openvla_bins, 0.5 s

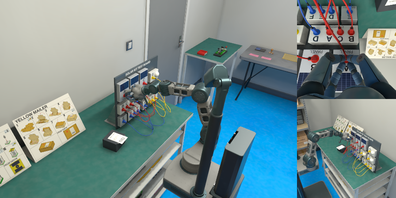R -139 -24 1733, -70 19 69, -70 -33 -63, 12, tips 0 -14 157, 13 0 159, 0 16 158, -16 0 158. Base. Camera 1214, 4 -84 -53

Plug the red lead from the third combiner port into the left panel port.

128 128 128 128 128 128 47 128 110 130 148 128 135 128 135 128 122 128 128 128 128 128
